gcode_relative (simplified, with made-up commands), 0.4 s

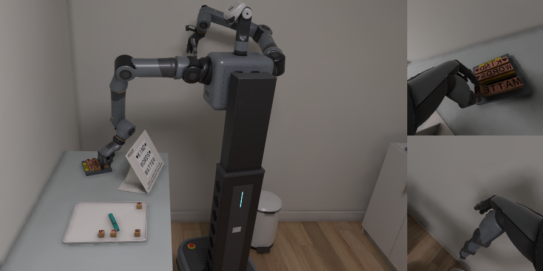R 498 85 551, 0 0 -100, 100 0 0, 96, tips 17 -13 122, 29 106 123, 6 107 125, -18 107 121. L 197 605 44, 12 3 -99, 40 -92 2, 7, tips 16 -30 123, 25 -62 125, 6 -45 64, -13 -42 56. Base. Camera -1386 691 959, 85 -32 -42, -32 -94 8

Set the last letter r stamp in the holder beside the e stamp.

T2 G91 G1 X1.6 Y-1.0 Z-7.0 A-0.8 B3.4 C0.0 S0.0
